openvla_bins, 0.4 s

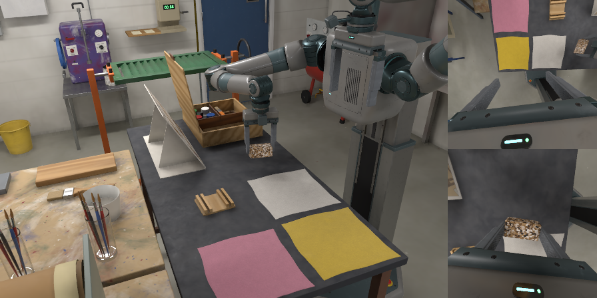R 144 0 1467, 4 88 47, 99 -10 10, 89. L 345 -150 997, 4 88 47, -45 -41 80, 128. Base. Camera 791, -4 -88 -47

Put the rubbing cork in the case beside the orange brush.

103 104 146 129 147 138 158 128 128 128 128 128 128 255 128 128 128
